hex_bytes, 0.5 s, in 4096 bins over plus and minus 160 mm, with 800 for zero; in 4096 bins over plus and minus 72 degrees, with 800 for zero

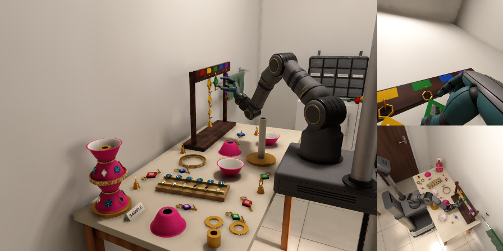R 155 242 1422, -94 -31 17, 33 -59 74, 28, tips 14 11 105, 12 66 105, 6 37 57. Base. Camera 537, -1 31 95, 100 3 0

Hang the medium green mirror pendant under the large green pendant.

9E84B07B78A6579B80B1F80081580080080080080080981C800800800
